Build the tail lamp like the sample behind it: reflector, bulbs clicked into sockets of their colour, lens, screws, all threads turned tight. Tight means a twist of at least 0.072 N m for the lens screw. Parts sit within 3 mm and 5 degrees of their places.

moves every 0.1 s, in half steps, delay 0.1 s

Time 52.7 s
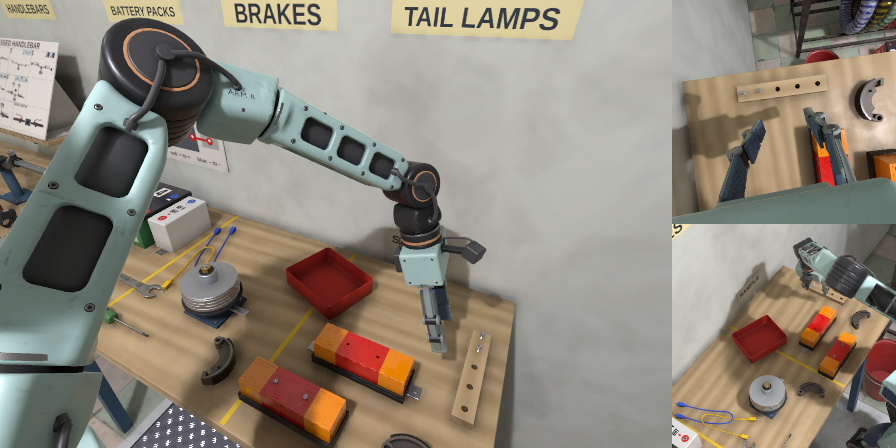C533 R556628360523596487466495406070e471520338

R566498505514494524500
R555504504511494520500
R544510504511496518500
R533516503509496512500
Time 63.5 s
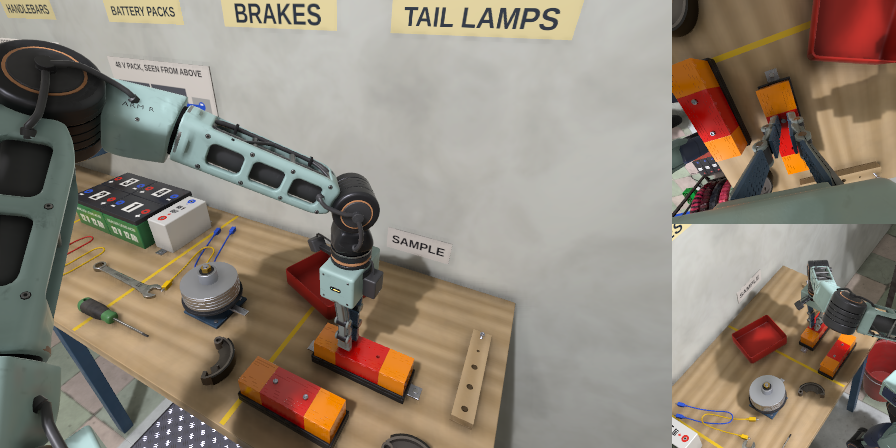C533 R510633358500600500531500595015e434522340

R500500500503380499500
R500502500501382498500e523468483
R500500500500380500500
R500500500500380500500e529468482
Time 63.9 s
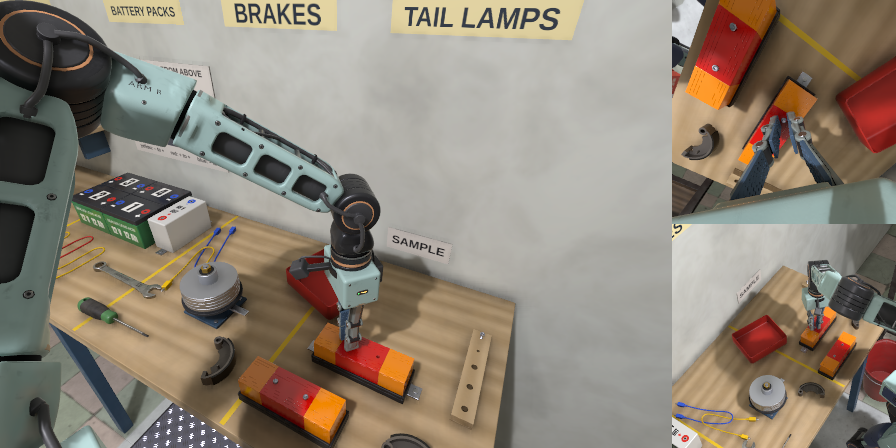C533 R510633358500600500445500584015e440515336

R500500500503380499500
R500500500501380498500e531470478
R500500500500380500500
R500502500500382500500e534474480
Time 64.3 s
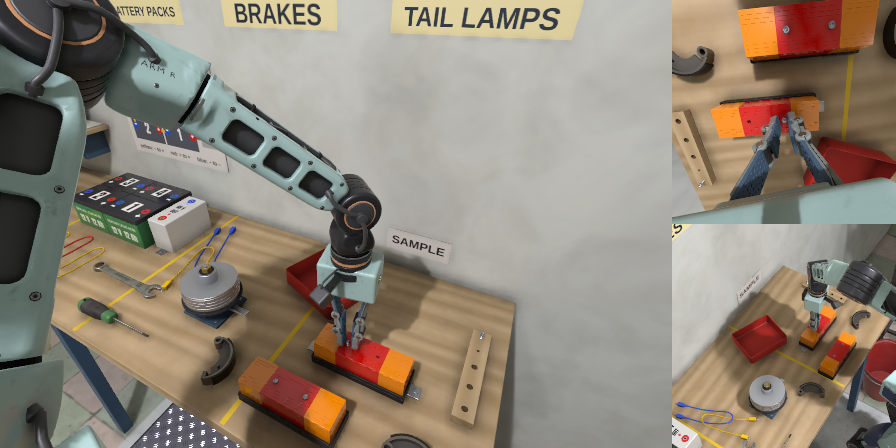C533 R510634359500600500400500509015e447508331

R500500500500382500500
R500500500500382500500e534476476
R500500500502382501500
R500502500502380501500e536482477
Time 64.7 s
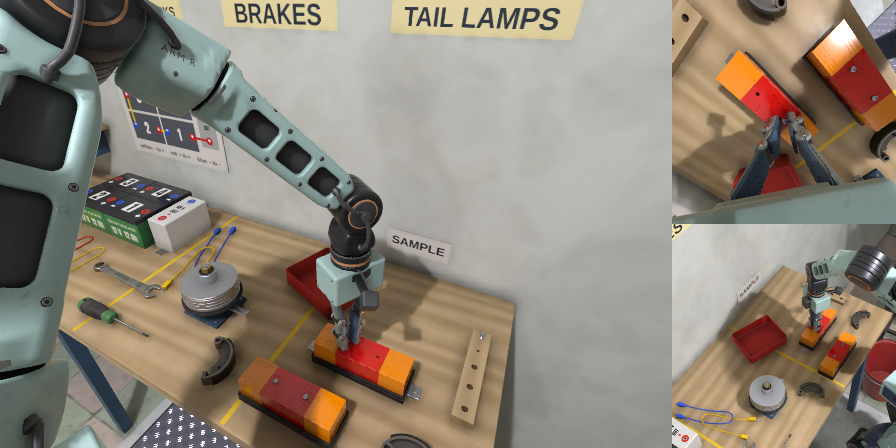C533 R510634359500600500430500429015e455503326

R500504500503382499500
R500506500501382498500
R500504500500390500500e532488484
R502504501500428500500
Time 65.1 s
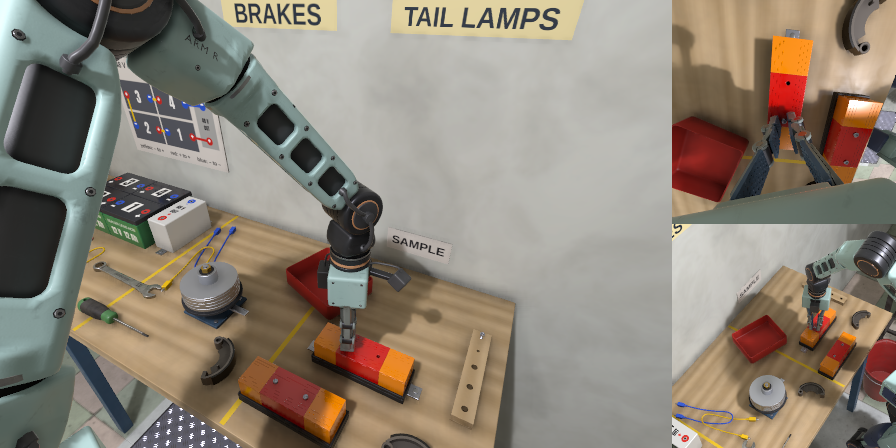C533 R510634358500600500509500400015e462500322

hold
hold
hold
R500504500500528500493
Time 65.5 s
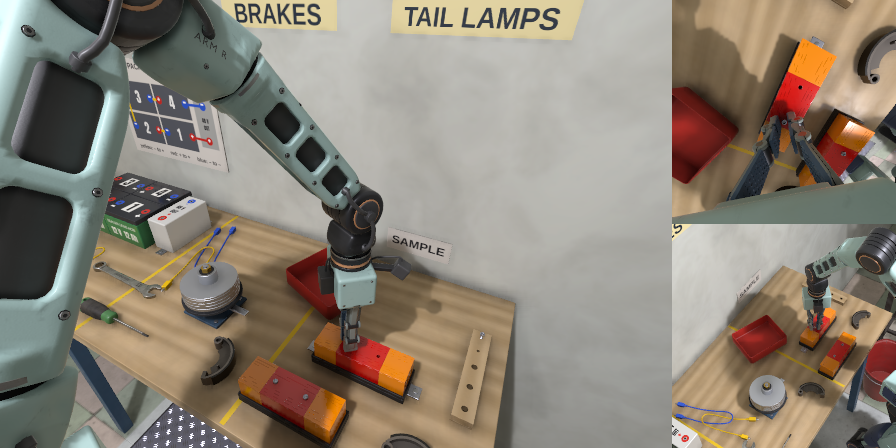C533 R510634359500600500520500402015e463499321

R500504500500558500493
R498504499499588502493e473514519
R497502501499610502491
R497502501500620500500e460520526
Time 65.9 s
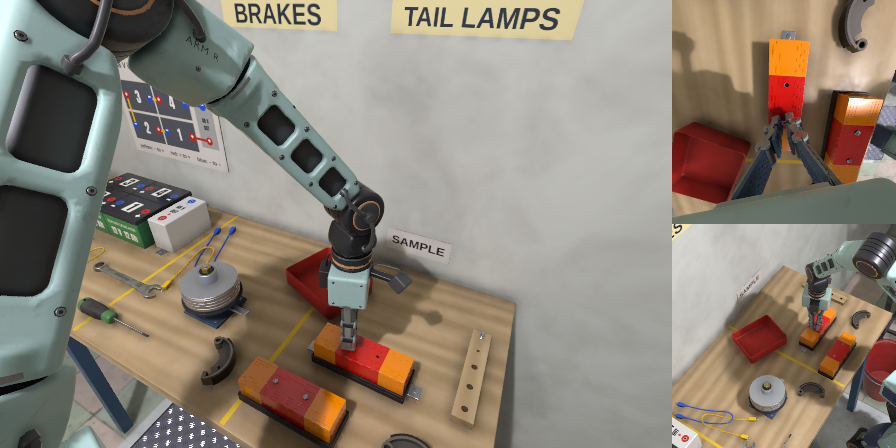C533 R510634358500600500463500407008e459501324

R497502501500622500500
R498502503499624502500e461526528
R498502503499622502500
R500502504500622500500e462530527
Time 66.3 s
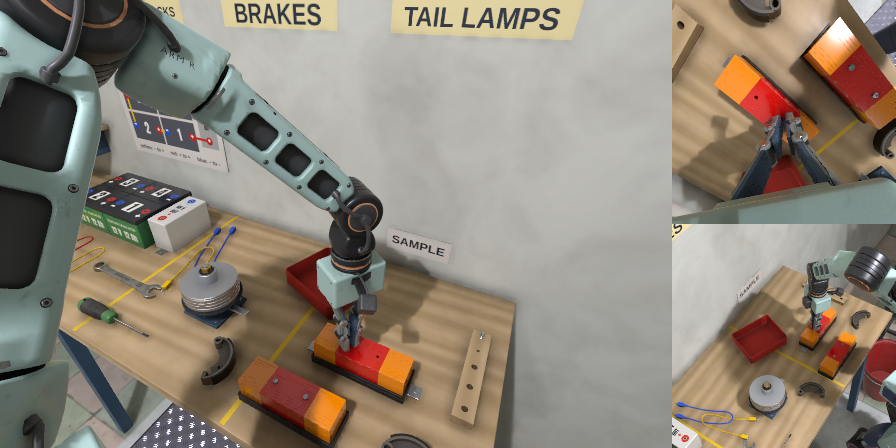C533 R510634358500600500404500471008e450506329

R500502504500622500500
R501502505500622500500e464536528
R502502504500620500500
R502504504500622500500e467538525
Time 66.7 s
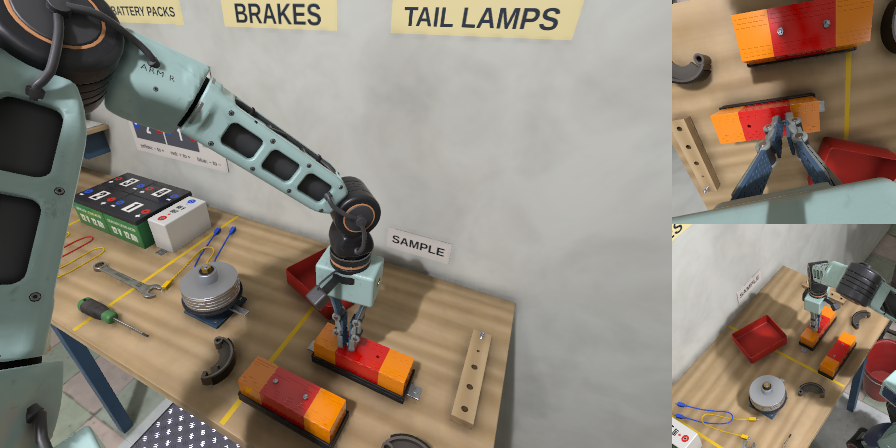C533 R510634358500600500416500555008e443512334

R502504504500624500500
R505504503500622500500e471540523
R505504503500624500500
R505504503500624500500e476540521
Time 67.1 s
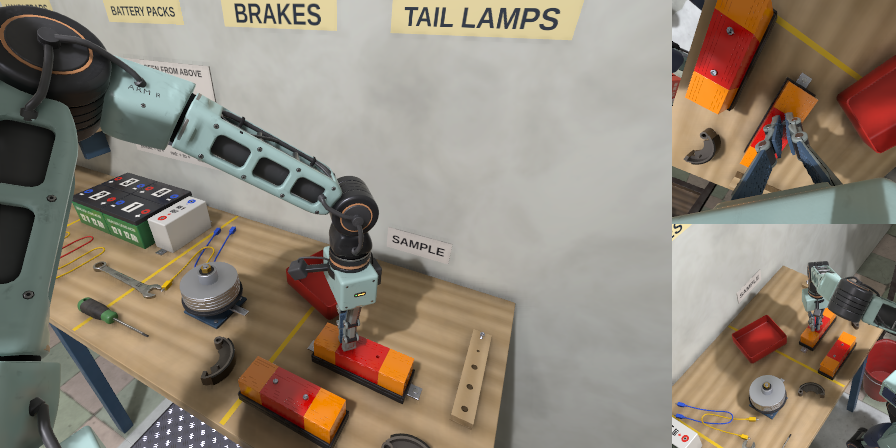C533 R509634358500600500491500600008e436520339

R504504500500622500500
R504504500498622499500e478540518
R505504499498622499500
R505504499498622499500e482540515
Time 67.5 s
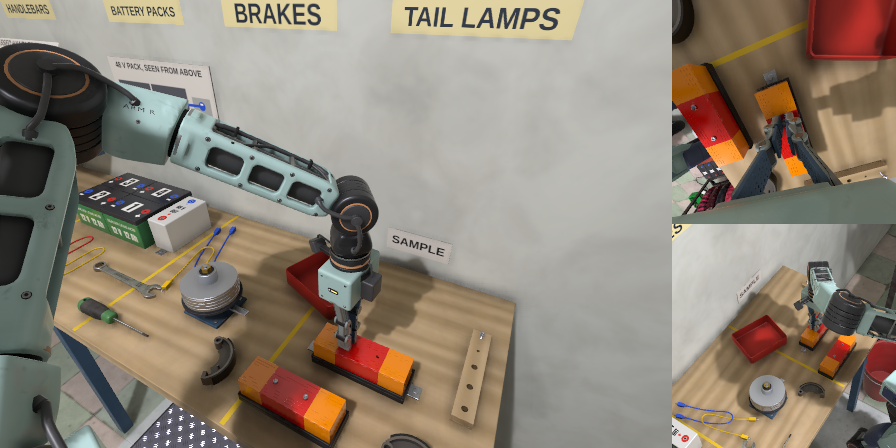C533 R509634359500600500571500570008e432527342

R504504498498624499500
R504504498498622499500e481538512
R502504497497620501500
R502504497499620502500e489536512
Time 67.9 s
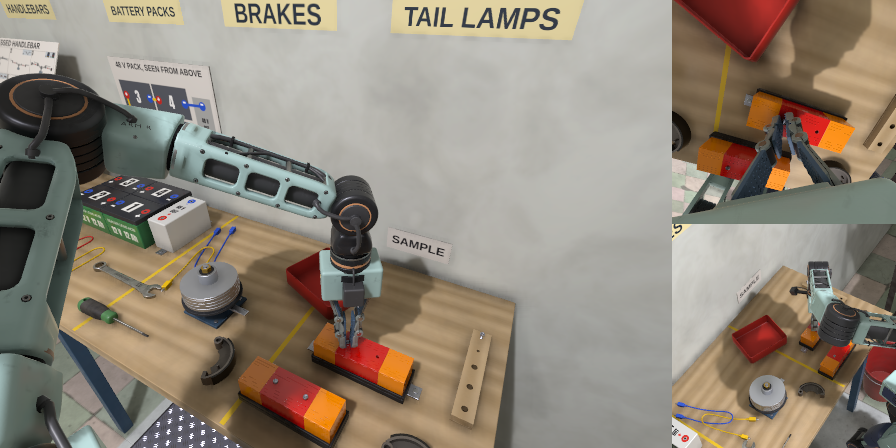C533 R510634359500600500599500488008e428534344

R502504497499614502500
R499504497497574501500
R499504497497528501500
hold
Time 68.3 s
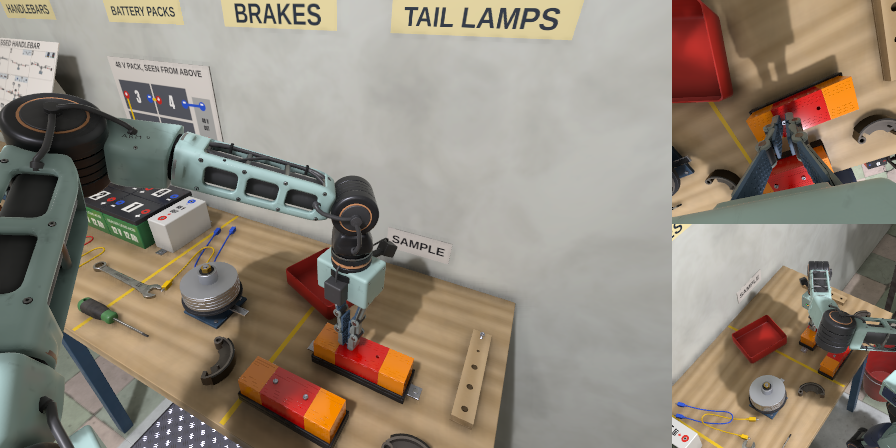C533 R510634359500600500579500439008e427537345

R499504497500502500500
hold
hold
R499500497500474500510
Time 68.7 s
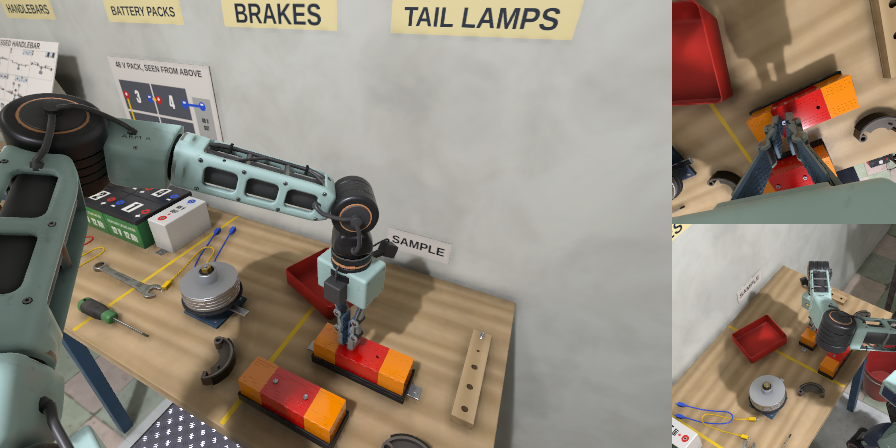C533 R510634359500600500579500439008e427537345

R499496497500444500507e502490497
R499494497500414500500
R500496500500392500500e509472492
R499498502501382498500e510472490
